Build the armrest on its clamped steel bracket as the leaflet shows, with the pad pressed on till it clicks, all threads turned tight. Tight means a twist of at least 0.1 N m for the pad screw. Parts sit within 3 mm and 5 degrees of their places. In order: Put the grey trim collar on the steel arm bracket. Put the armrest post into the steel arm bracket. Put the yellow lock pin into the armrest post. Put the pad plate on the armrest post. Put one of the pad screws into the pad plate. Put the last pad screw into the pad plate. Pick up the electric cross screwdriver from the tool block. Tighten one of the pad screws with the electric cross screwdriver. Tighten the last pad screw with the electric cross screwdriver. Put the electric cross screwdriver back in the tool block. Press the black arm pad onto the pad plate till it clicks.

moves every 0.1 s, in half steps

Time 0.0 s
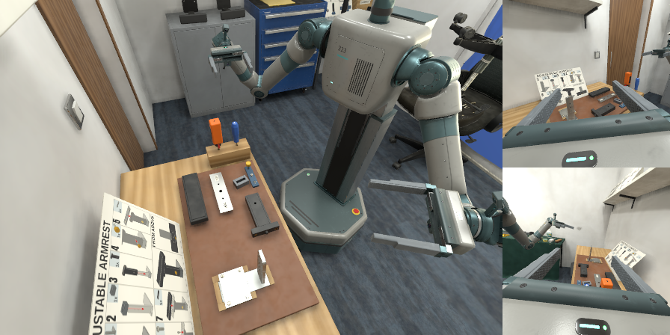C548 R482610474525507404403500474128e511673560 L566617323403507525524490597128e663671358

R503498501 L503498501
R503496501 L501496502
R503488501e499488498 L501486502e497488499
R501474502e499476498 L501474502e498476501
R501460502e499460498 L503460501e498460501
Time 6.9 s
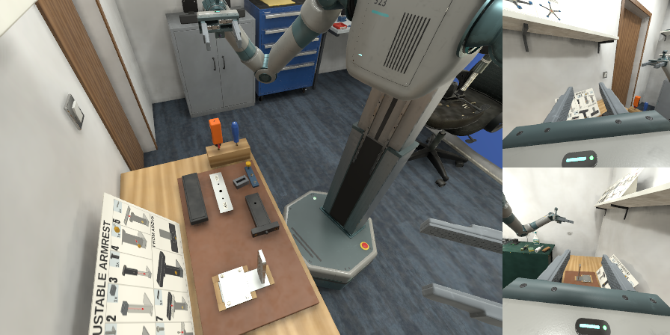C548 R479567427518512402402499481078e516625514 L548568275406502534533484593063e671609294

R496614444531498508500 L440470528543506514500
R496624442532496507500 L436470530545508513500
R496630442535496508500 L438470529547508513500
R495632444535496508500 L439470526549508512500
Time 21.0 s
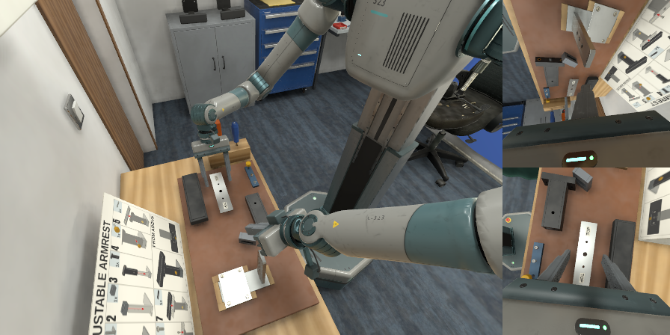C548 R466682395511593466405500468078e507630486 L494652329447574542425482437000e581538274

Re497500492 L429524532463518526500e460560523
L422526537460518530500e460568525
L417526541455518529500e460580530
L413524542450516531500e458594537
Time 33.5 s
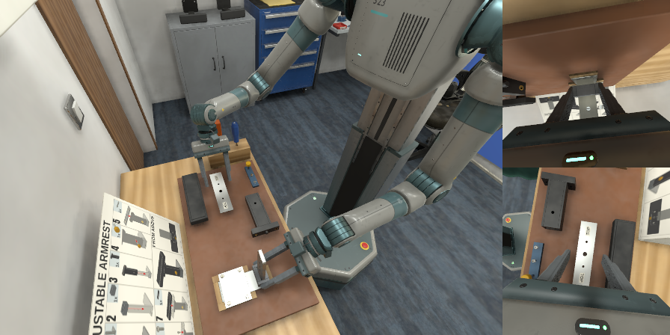C548 R466682395511593466405500468078e507630486 L503692311418551473532501405057e635649364

L503528501e496500495
L503512501e497500497
Le497500499
hold
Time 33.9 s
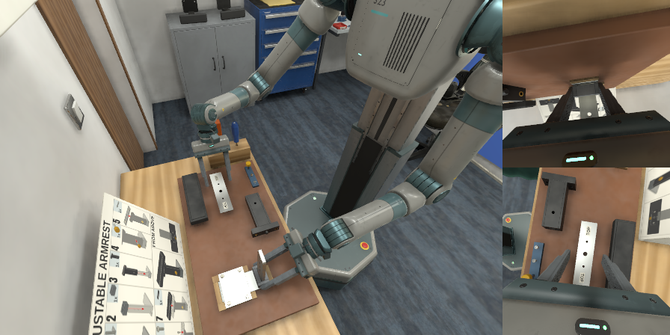C548 R466682395511593466405500468078e507630486 L503693311418550473532500405057e635649364

hold
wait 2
L503502501
L503500501502502499516
hold
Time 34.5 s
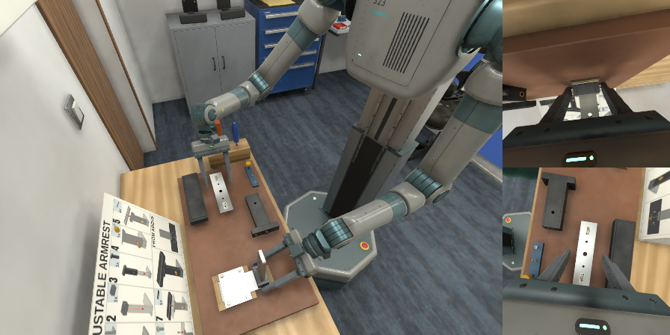C548 R466682395511593466405500468078e507630486 L503694311418551473531500405073e635649364

hold
hold
L504496501
L517490505
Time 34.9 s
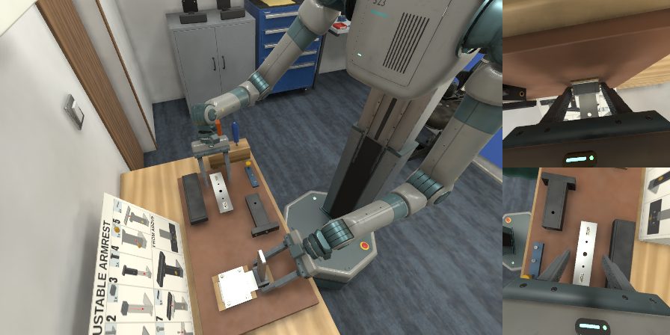C548 R466682395511593466405500468078e507630486 L503694311418550474531501405073e635649363

L531480510
L556464518
L575452526500502500500
L580446532499510498500e587488500
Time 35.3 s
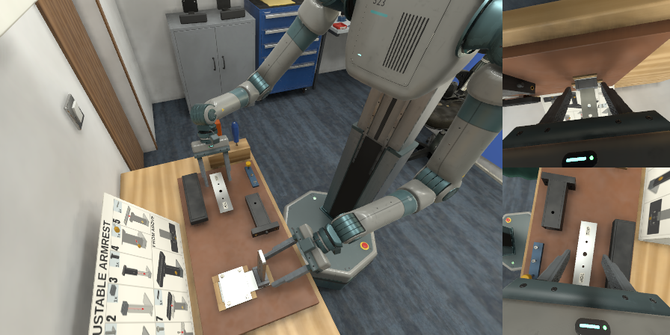C548 R466682395511593466405500468078e507630486 L512688314418551474530501405073e643648366

L573448535499520498500e589484465
L551458539499532496500e579478420
L530468540499540496509
L516474543496546495500
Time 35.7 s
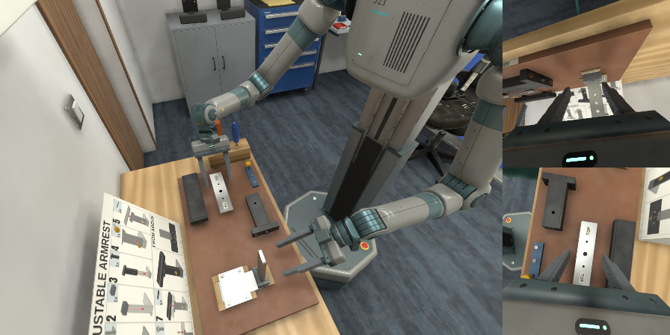C548 R466682395511593466405500468078e507630486 L520681320416552488514499401082e656645357

L508476546496550495500
L504476552496552495500
L501476555498552494500
L498478558498552494500
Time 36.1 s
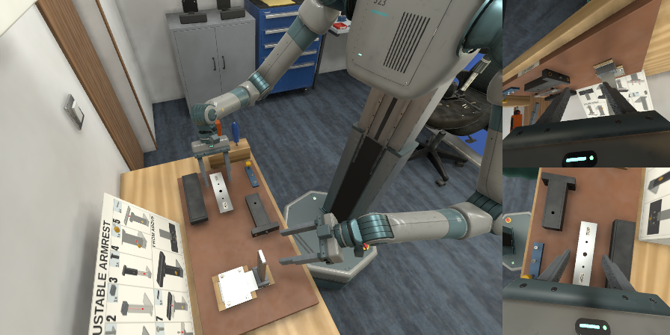C548 R466682394511593466405500468078e507630486 L520678329417555510486497401082e661639335

L493480558497550492500
L492482558497550492500e454462393
L488484560497550492500e443466408
L487486562498552494500e434470420
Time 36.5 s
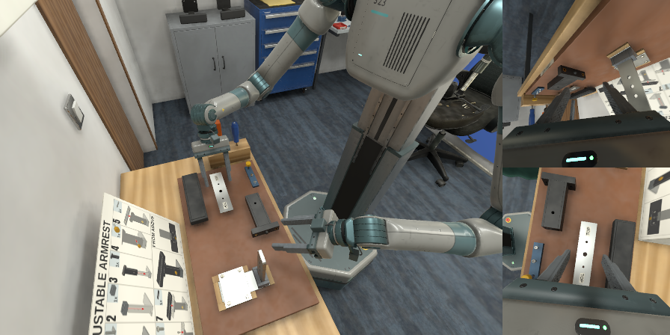C548 R466682394511593466405500468078e507630486 L519675337424558529462496407082e655633317

L485488563498552494500
L482492562498552494500
L481496558495550493500
L478500557495550493500
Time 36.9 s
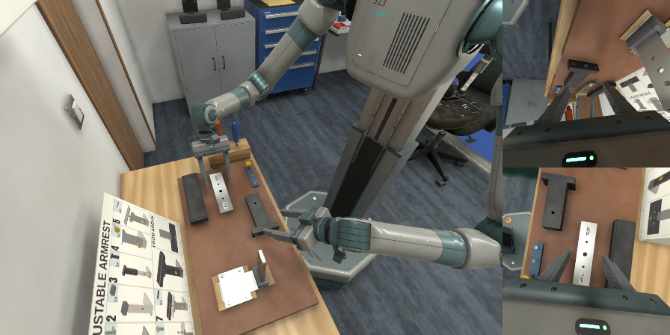C548 R466682395511593466405500468078e507630486 L516674347437561548437496422082e643629307

L478504555495550493500
L478510555498550494500
L476516551498550494500
L475524548497548492500
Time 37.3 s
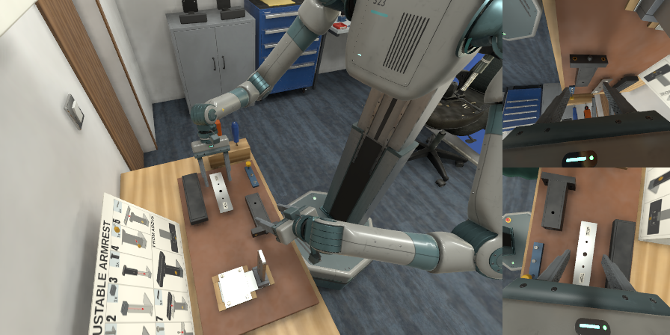C548 R466682395511593466405500468078e507630486 L511676357457564564416498446082e627628304

L473530542495546493500
L474534535496540495500
L477534530497532497500
L484526521
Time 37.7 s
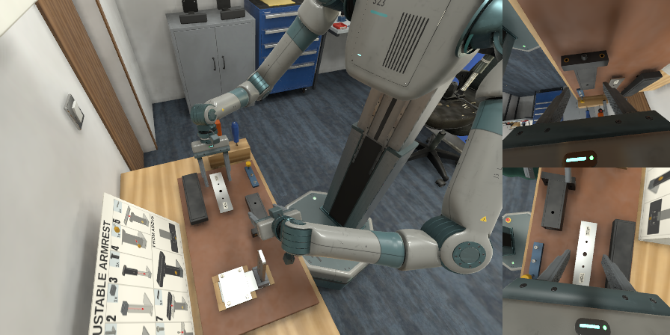C548 R466682395511593466405500468078e507630486 L506682363474566570406499466082e610627306

L490516512499510498500
hold
L498502501
hold
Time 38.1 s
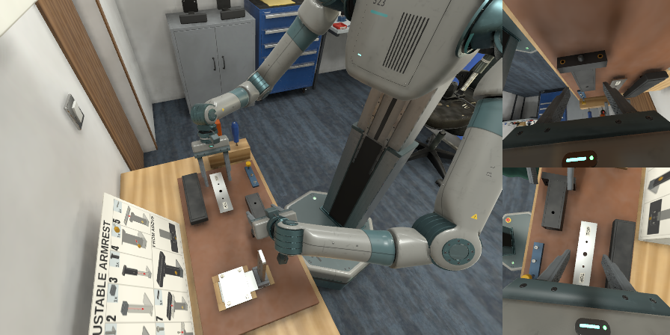C548 R466682395511593466405500468078e507630486 L505684364477567571405500468082e605627308

hold
hold
L500506506
L498514513
L496528523
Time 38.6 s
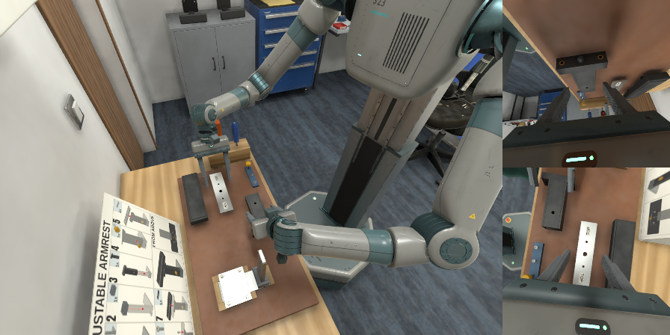C548 R466682395511593466405500468078e507630486 L505685365477567571405500468082e605627309

L490538531
L490542536
L491542533498498501500
L494532525
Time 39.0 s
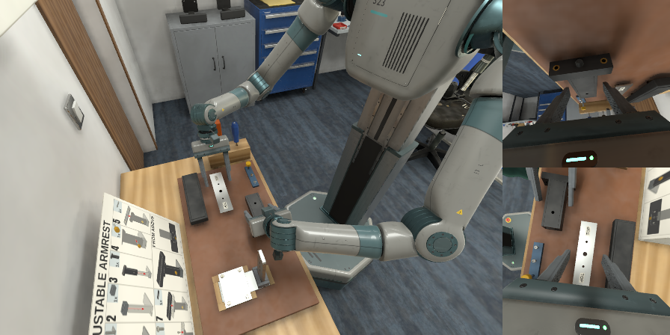C548 R466682395511593466405500468078e507630486 L503691369476567571405500468082e602629314

L497522516
hold
L501504504
hold
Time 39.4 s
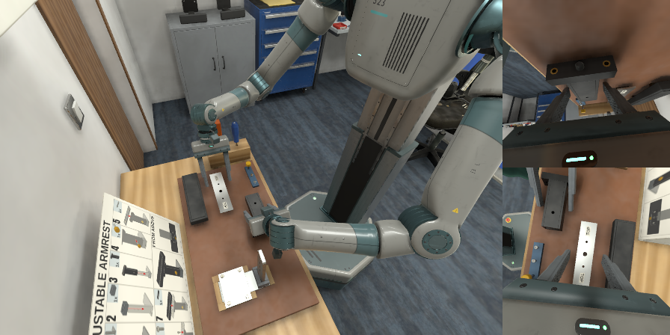C548 R466682395511593466405500468078e507630486 L502694371476567570405500468082e602630316

L503498501500500500460
L503498501500500500460
L503498501500500500460
L502498499500500500460
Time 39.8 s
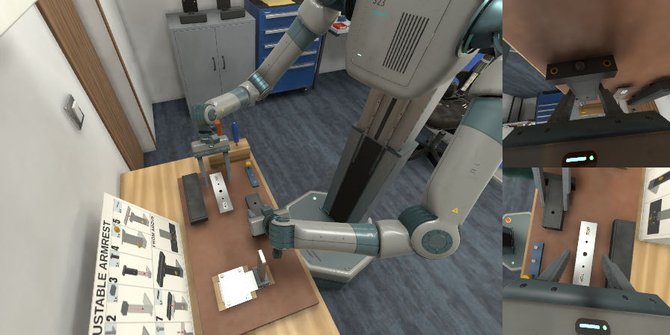C548 R466682395511593466405500468078e507630486 L502694372476567570405500468054e602630316

L502498499500500500490
L502498499500500500490
L502498499500500500490
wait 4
L502484499
L501466497498502501500
L502432493497504503500
L504408488491506505500
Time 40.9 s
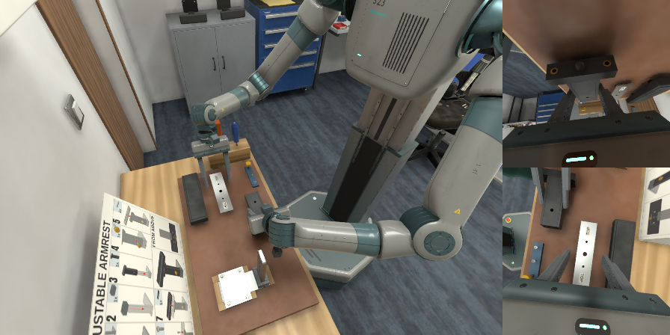C548 R466682395511593466405500468078e507630486 L502690371476567570405500468054e602629314

L506396481484512508500
L507398474477518513500
L506410470471524515500
L505420466469528515500
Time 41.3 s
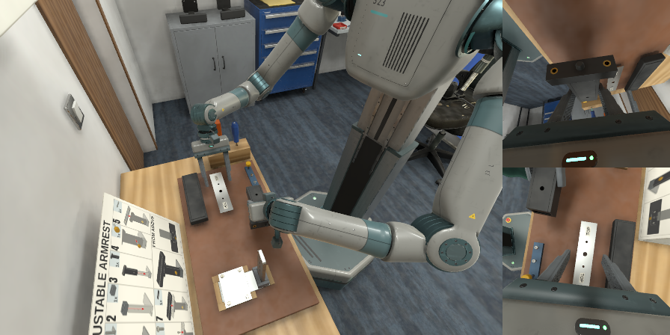C548 R466682395511593466405500468078e507630486 L503676368477573565404492475054e602623305

L506430464468528516500
L505434462466528517500
L506438459464528518500
L506438457464528518500
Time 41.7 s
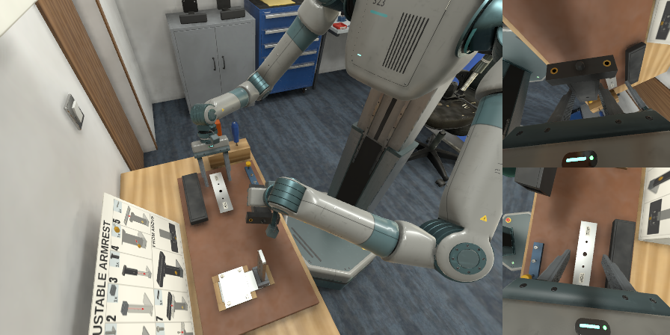C548 R466682395511593466405500468078e507630486 L504663361479583551402478495054e598616298

L506440453464528518500
L506444451466528517500
L505446449466528517500
L505448449466530517500
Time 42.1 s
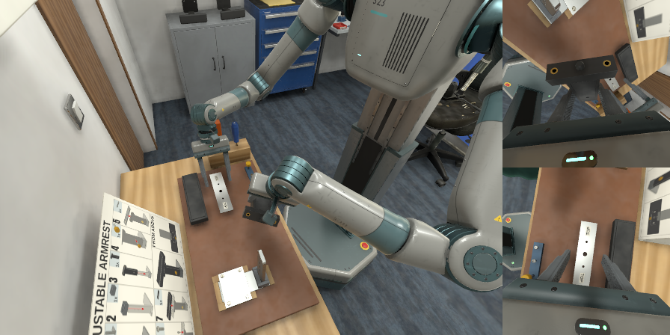C548 R466682395511593466405500468078e507630486 L504654353478590537406470516054e595608292

L504450447464530518500
L503452445464528518500
L503456445464528518500
L504458447464528518500
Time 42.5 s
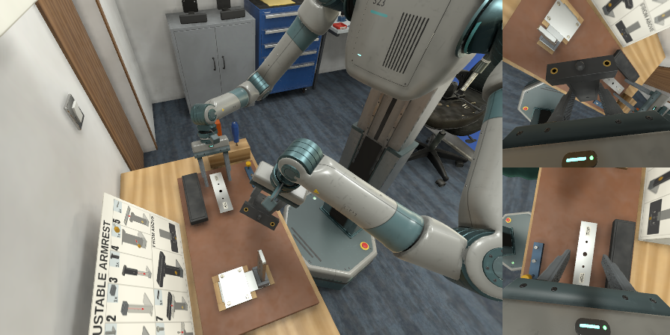C548 R466682395511593466405500468078e507630486 L504647344473594522414466538054e594600286

L503460445464528518500
L503462445466528517500
L503464445466528517500
L503466445466528517500
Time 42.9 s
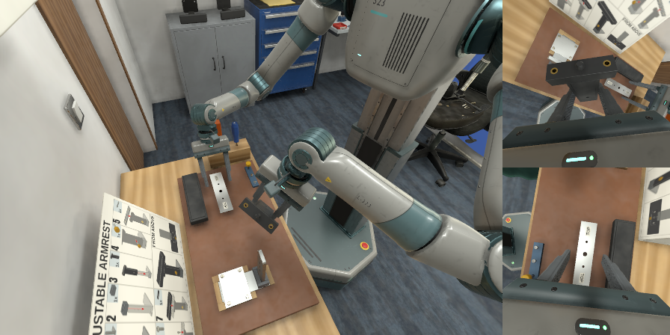C548 R466682395511593466405500468078e507630486 L505641335467594508425468558054e595593281

L502470448465528519500
L501472451465528519500
L502474452465528519500
L502476452464526518500
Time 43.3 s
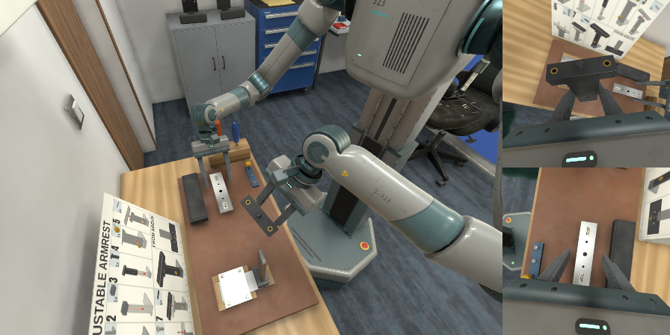C548 R466682395511593466405500468078e507630486 L505637327457590496439474575054e599589277

L501478455464526518500
L501482457464526518500
L500484460464528518500
L501488461466528517500
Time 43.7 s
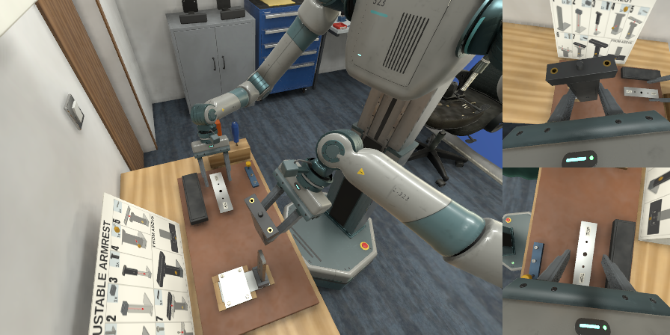C548 R466682395511593466405500468078e507630486 L504634319447583485453486587054e604586274

L501494461468526518500
L503504463473522514500
L503514467481516511500
L503516473488510507500
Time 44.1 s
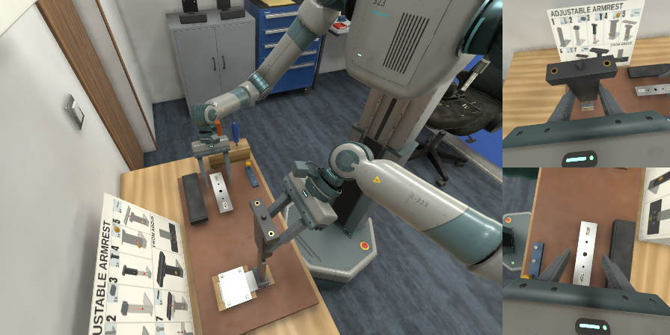C548 R466682395511593466405500468078e507630486 L504634313438576480466497594054e611585272

L503514484
hold
hold
hold
